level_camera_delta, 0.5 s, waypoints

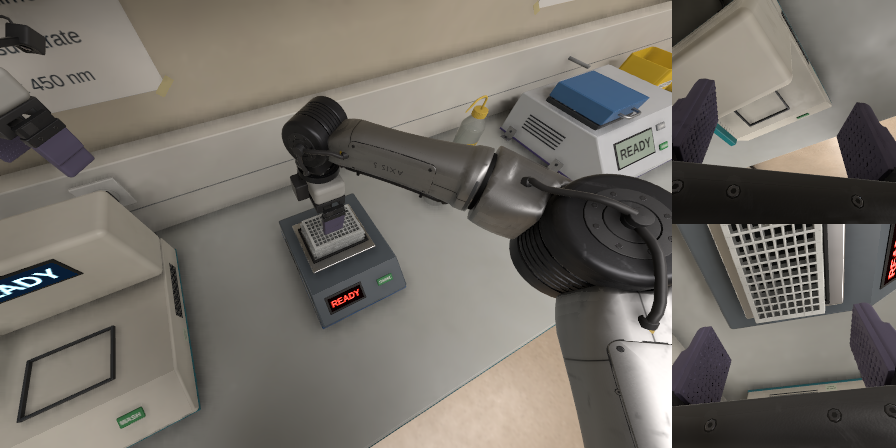R -28 401 306, 0 100 0, 42 0 -91, 94. L -388 229 262, 0 100 0, 96 0 -26, 94. Base. Camera 609, 0 84 55, 100 0 0

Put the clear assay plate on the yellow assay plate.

R448468476500500500500 L500500500 B500500500
